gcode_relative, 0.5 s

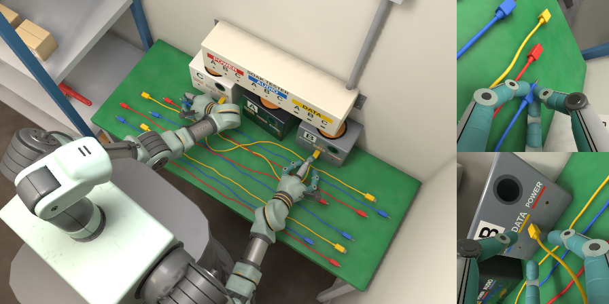R 564 -174 64, 95 8 -29, -29 -2 -96, 45, tips 0 -30 147, 26 15 146, -26 15 146. L 516 296 15, 4 82 -58, 3 58 82, 7, tips 0 9 146, 15 -4 146, -10 -3 146. Base. Camera 60 -323 1372, 27 26 -93, 63 -77 -3

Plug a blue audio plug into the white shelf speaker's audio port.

T1 G91 G1 X-23.2 Y-0.8 Z13.7 A0.0 B0.0 C0.0 S44.8
T2 G91 G1 X-0.1 Y0.6 Z22.0 A0.3 B-0.2 C0.0 S0.0
T2 M100 (index) 1.2 -0.9 1.0
M100 (base) -0.3 0.1 0.0
